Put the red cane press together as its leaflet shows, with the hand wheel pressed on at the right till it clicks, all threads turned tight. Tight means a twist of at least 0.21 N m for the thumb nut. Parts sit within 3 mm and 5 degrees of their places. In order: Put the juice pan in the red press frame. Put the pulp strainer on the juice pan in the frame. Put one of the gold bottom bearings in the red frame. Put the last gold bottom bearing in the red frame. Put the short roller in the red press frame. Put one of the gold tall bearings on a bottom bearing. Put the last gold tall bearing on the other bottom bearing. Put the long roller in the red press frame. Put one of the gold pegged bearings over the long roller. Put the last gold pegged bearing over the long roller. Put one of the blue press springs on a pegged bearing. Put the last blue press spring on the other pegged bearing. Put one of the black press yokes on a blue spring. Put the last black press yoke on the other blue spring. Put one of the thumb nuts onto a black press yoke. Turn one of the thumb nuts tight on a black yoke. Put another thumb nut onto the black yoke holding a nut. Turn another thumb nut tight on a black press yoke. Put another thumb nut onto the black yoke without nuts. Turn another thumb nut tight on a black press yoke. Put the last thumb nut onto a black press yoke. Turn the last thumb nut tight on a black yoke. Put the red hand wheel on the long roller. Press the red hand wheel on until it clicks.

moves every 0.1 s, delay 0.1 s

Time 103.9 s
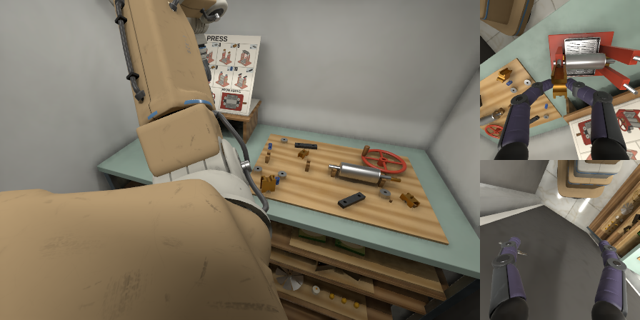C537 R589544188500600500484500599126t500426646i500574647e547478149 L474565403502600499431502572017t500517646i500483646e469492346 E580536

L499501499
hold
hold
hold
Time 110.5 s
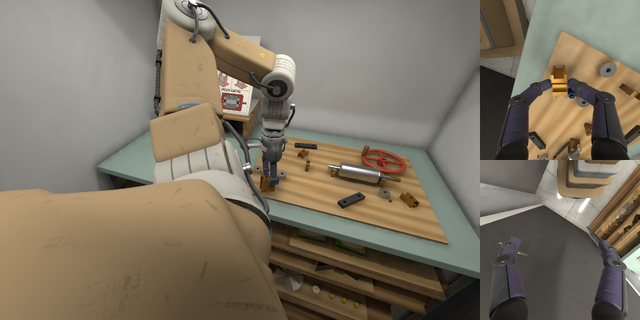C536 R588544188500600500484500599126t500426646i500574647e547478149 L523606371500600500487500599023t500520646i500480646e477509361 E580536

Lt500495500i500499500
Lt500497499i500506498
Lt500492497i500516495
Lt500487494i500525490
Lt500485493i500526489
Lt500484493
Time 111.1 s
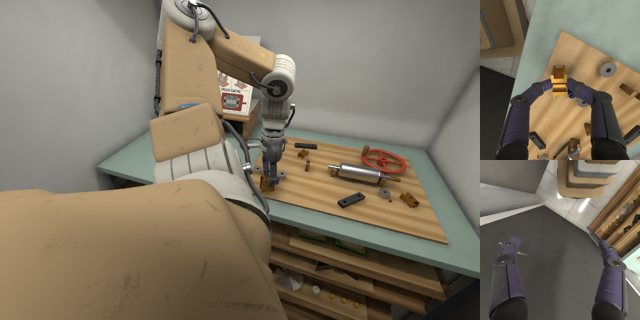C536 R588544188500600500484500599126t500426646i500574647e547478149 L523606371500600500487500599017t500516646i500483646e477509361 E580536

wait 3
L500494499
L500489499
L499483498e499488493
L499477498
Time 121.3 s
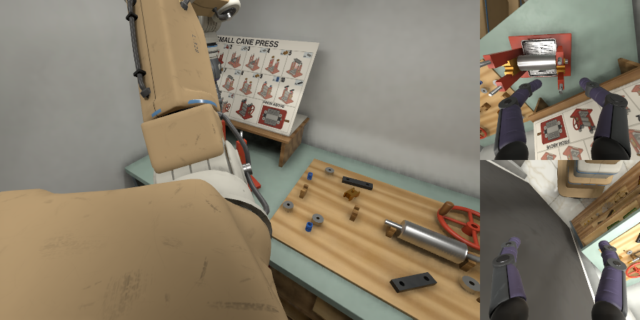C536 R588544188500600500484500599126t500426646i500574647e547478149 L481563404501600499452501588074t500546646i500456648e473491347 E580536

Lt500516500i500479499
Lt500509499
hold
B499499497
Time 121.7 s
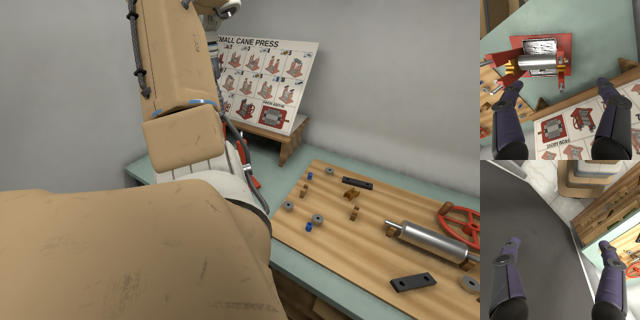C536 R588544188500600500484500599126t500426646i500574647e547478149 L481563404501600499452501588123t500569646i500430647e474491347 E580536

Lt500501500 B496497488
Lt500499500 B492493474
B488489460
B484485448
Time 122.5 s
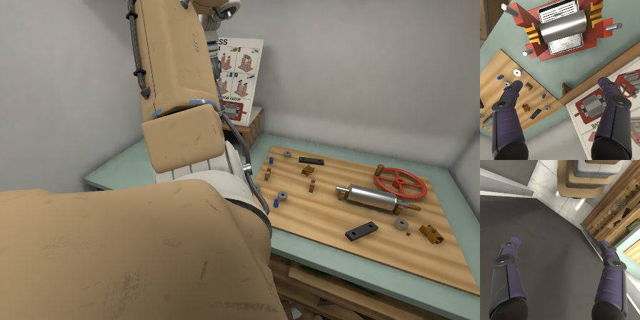C536 R588544188500600500484500599126t500426646i500574647e550478152 L481563404501600499452501588126t500571646i500429647e471491348 E580536

B478481430
B480482435
B483485446
L500499500 B486487455
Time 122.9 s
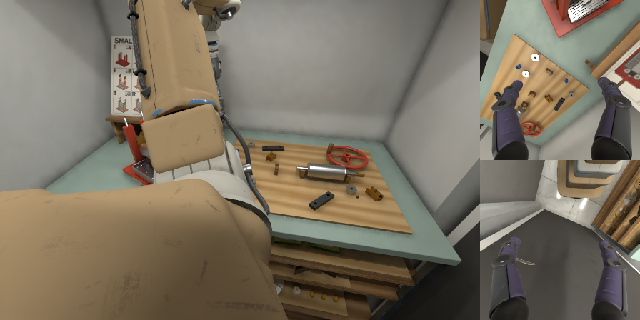C536 R588544188500600500484500599126t500426646i500574647e547478149 L481563404501600499452501588126t500571646i500429647e474491348 E580536

B491491469
B495495484
hold
hold
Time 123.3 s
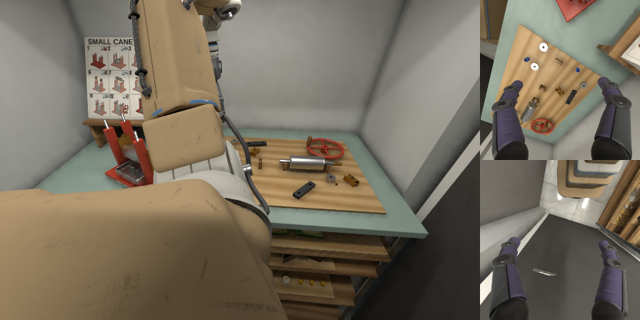C536 R589544189500600500484500599126t500426646i500574647e547478150 L481563404500600499452501588126t500571646i500429647e474491348 E580536

hold
hold
L501497497
L509492495500496500500
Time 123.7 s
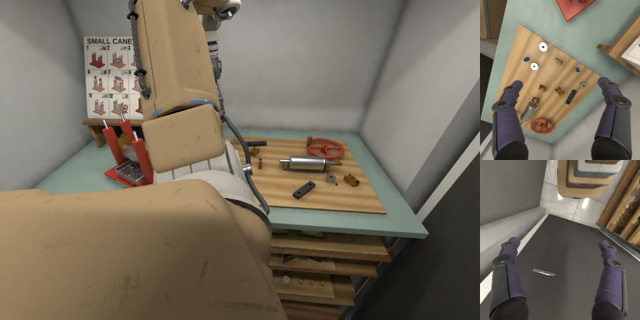C536 R588544188500600500484500599126t500426646i500574647e547478149 L481563404501600499452501588126t500571646i500429647e474491347 E580536

L520487492501492500500
L535489492501488500500e515493497
L546495494500485500500e522497502
L551501495500483500500e523502507
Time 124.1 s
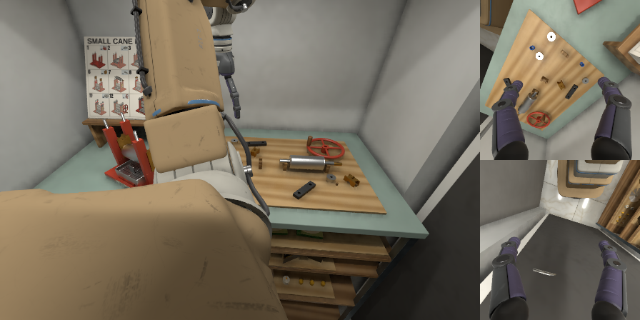C536 R589544188500600500484500599126t500426646i500574647e547478149 L492560401500600500441500581126t500571646i500429647e477489346 E580536

L552505495500482499500e523502507
L550510495500483499500
L548514495500483499500
L547518496500483499500
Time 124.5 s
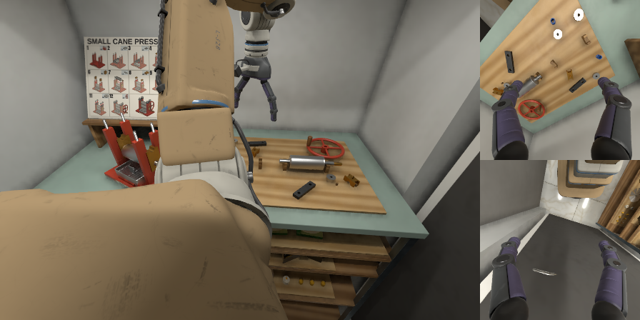C536 R588544188500600500484500599126t500426646i500574647e547478149 L515563400499600500422499562126t500571646i500429647e487490348 E580536

L546521496500484499500
L545525496500483499500
L543527496500483498500
L542528496500483498500
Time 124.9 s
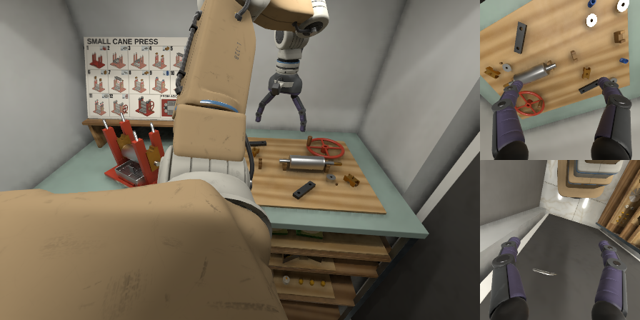C536 R588544188500600500484500599126t500426646i500574647e547478149 L535574398499600500409499540126t500571646i500429647e499496354 E580536

L540528496501484499500
L536526497501485499500
L532523497500487499500
L524517498500490499500
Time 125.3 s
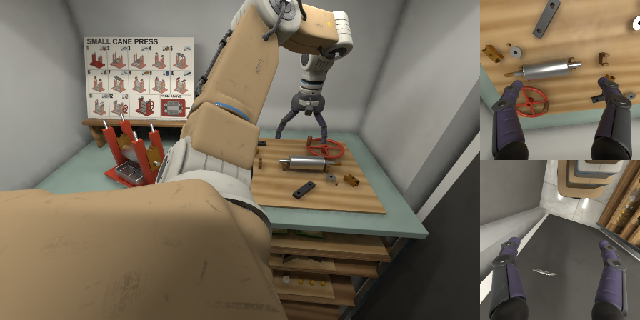C536 R588544188500600500484500599126t500426646i500574647e546478149 L550585397499600500402499520126t500571646i500429647e511505356 E580536

L517512498501493498500
L509505498501496498500
L502500499
hold
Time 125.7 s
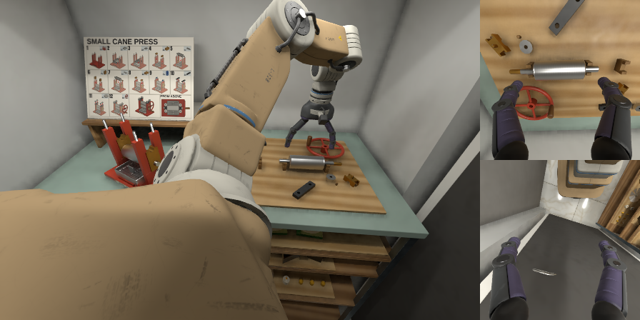C536 R588544188500600500484500599126t500426646i500574647e546478149 L559591396500600500400500508126t500571646i500429647e518509356 E580536

hold
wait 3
L499497498
hold
hold
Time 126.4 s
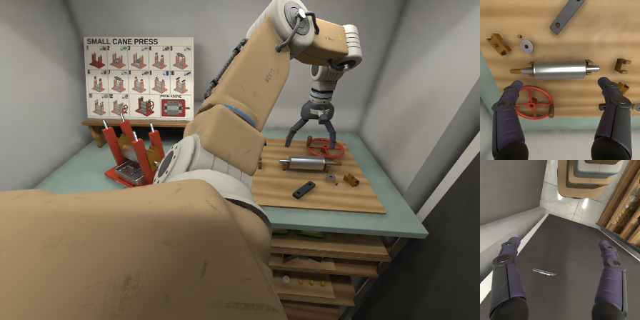C536 R588544188500600500484500599126t500426646i500574647e546478149 L559591396500600500400500509126t500571646i500429647e518509356 E580536

hold
L499513499
L499526499499501500500
L499523500
L499514500500500500500
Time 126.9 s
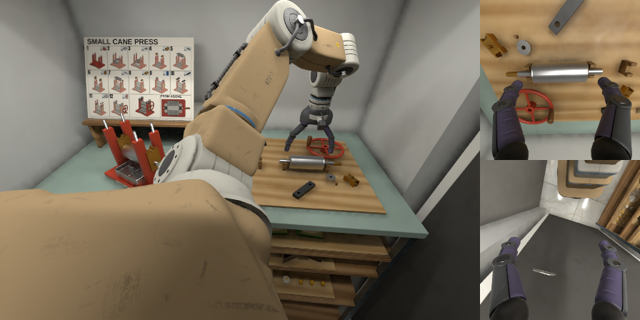C536 R588544188500600500484500599126t500426646i500574647e546478149 L559597396500600499400500509126t500571646i500429647e518513358 E580536

L499510498
L499508498t500499500i500501500
L499506499t500495502i500507502
L499503499t500499500i500501500
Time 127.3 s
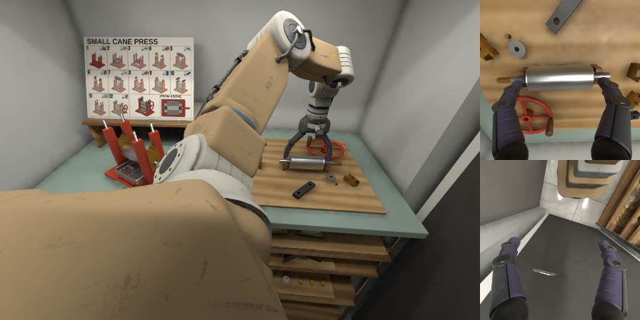C536 R588544188500600500484500599126t500426646i500574647e546478149 L559603396500600499400500509125t500571646i500429647e519516359 E580536

Lt500494501i500508502
Lt500491502i500514503
Lt500490502i500515503
Lt500482503i500529503
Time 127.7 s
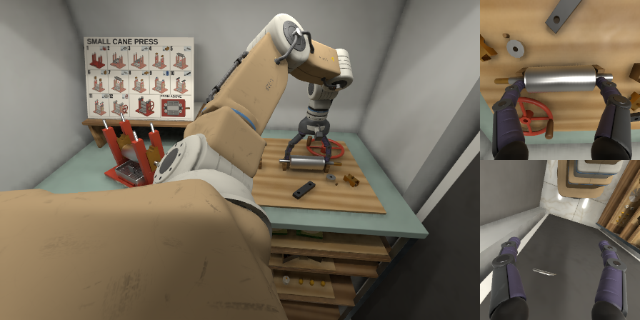C536 R588544188500600500484500599126t500426646i500574647e546478149 L559604397500600499400500509116t500566647i500434648e518516360 E580536

Lt500470501i500546499
Lt500464500i500555496
Lt500463499i500556494
Lt500463498i500557493
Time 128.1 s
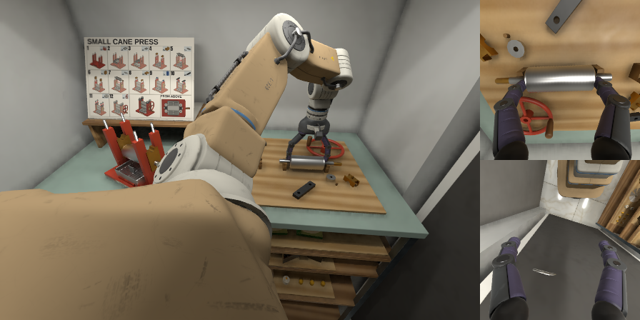C536 R588544188500600500484500599126t500426646i500574647e547478149 L559603397500600499400500509107t500562648i500438648e518516360 E580536

hold
hold
L499498499
L499495499
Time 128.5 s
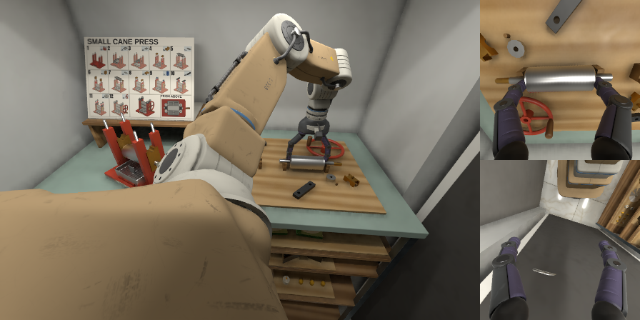C536 R588544188500600500484500599126t500426646i500574647e547478149 L559604397501600499400501509107t500562647i500438648e518516360 E580536

L499490498
L499484498
L499473498
L498463498
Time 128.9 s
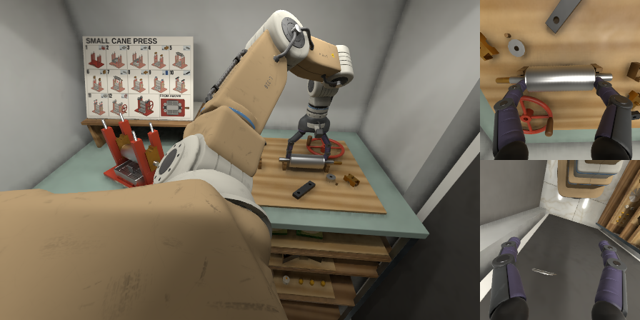C537 R588544188500600500484500599126t500426646i500574647e546478148 L558601396500600499400500509107t500562647i500438649e517515358 E580536

L491449498501501500500
L480446501501502500500
L467456505500503500500
L455469507500504501500
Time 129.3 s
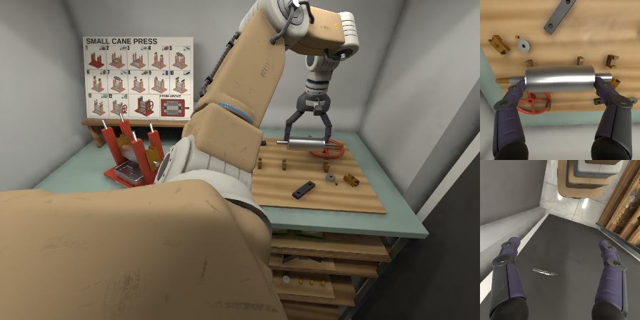C537 R588544188500600500484500599126t500426646i500574647e546478148 L553583397501600500401501512107t500562647i500438648e515506355 E580536

L450474508500504501500
L449474508500504500500
L451475507500504500500
L451476506501504501500
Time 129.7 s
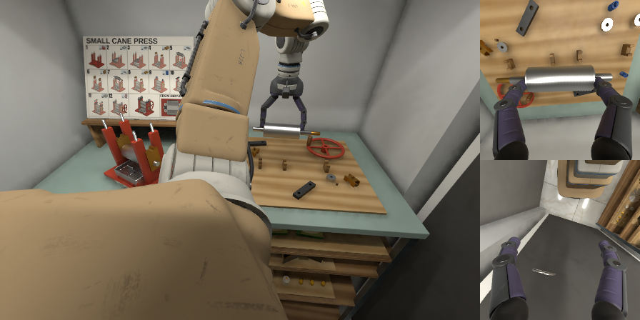C537 R588544188500600500484500599126t500426646i500574647e546478148 L533574402501600499402501518107t500562647i500438648e501500355 E580536

L451476507501504501500
L450476507500504501500
L450475508501505501500
L450474508501505501500
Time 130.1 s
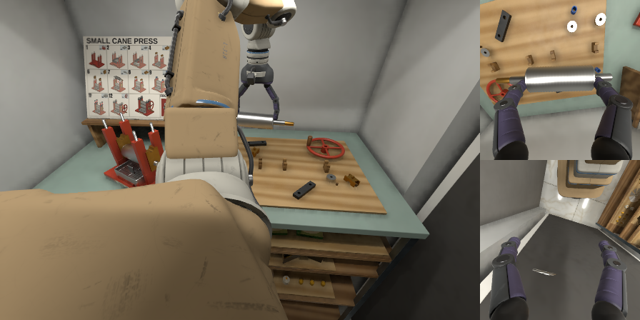C537 R588544188500600500484500599126t500426646i500574647e547478148 L512567406501600499403501525107t500562647i500438649e490496354 E580536

L450474507501504502500
L450475505501504502500
L450476503501505501500
L449477501501505501500
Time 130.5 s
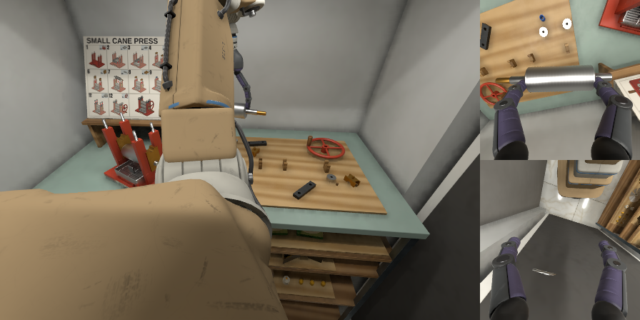C537 R588544188500600500484500599126t500426646i500574647e547478148 L493560409501600499405501531107t500562647i500438648e487493351 E580536

L448480497500504501500
L447483494500504501500
L447484491501504501500
L448486488501504501500
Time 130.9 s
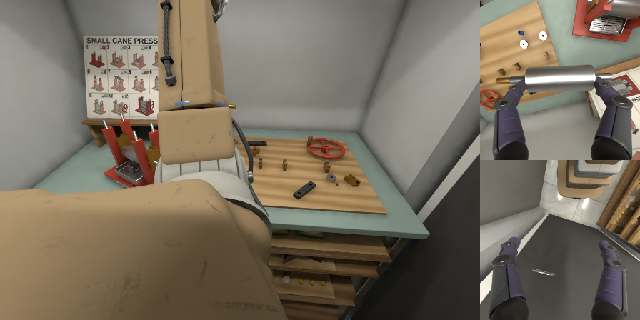C537 R588544188500600500484500599126t500426646i500574647e547478148 L468554409501600499408501538107t500562647i500438649e483493350 E580536

L448488485500504502500
L450491482500504502500
L450493480500505501500
L451493479500505501500
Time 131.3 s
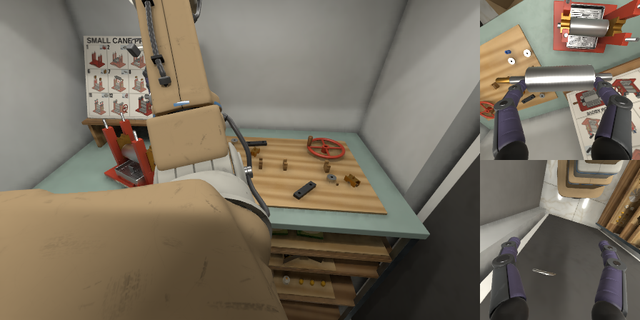C537 R589544188500600500484500599126t500426646i500574647e547478148 L449552404501600499410501543107t500562647i500438649e474492347 E580536

L450493478500504501500
L453496479500504501500
L459508481501503501500
L468521485501502501500
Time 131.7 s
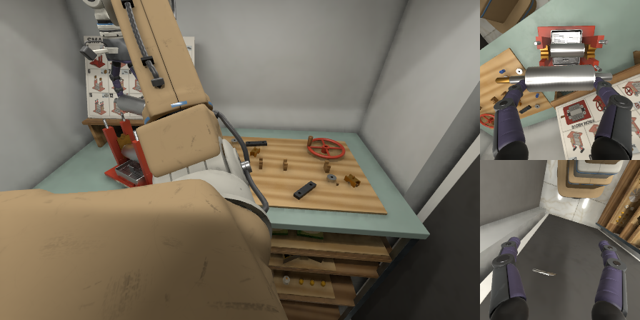C537 R589544188500600500484500599126t500426646i500574647e548478148 L428552396501600499413501550107t500562647i500438649e464493344 E580536

L483530492500501501500
L495532497
L502526499
L502517498500500501500
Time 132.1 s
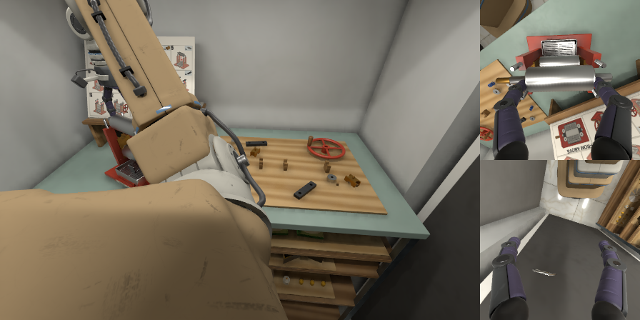C537 R589544188500600500484500599126t500426646i500574647e548478148 L419568392501600500414501552107t500562647i500439649e455496341 E580536

L501505498
hold
hold
hold
